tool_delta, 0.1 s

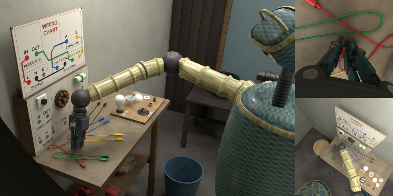R -289 872 1111, -9 98 -18, -88 1 47, 12. Camera 907, 2 48 88, 100 -5 0

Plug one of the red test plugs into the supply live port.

R496502509497513507499
